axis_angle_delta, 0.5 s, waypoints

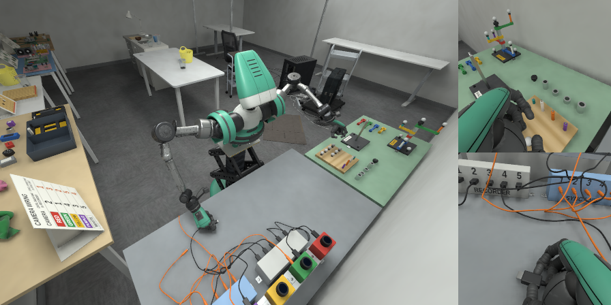R 345 -451 778, 15 48 -87, 95 -30 0, 6, tips 18 32 107, 18 60 108, 7 45 63, -10 42 57, -22 41 51. L 440 470 990, 44 -20 -88, -42 -91 0, 14, tips 17 -27 107, 17 -68 108, 6 -43 74, -10 -40 66, -21 -39 59. Base. Camera 773 -707 1748, -58 46 -68, 61 79 2

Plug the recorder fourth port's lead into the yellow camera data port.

right position: 1.7 2.1 2.5; rotation: -0.01 0.00 -1.00 6.7; gripper: 0.0; thumb: 0.0 0.3 -0.2; index: 0.1 -0.6 -0.3; middle: 0.0 0.0 0.0; ring: 0.0 0.0 0.0; little: 0.0 0.1 -0.1
left position: 0.0 0.0 0.0; gripper: 1.4; thumb: 0.0 0.0 0.0; index: 0.0 0.1 0.0; middle: 0.0 -0.1 -0.1; ring: 0.0 0.0 0.0; little: 0.0 0.0 0.0
base: 0.0 0.0 0.0
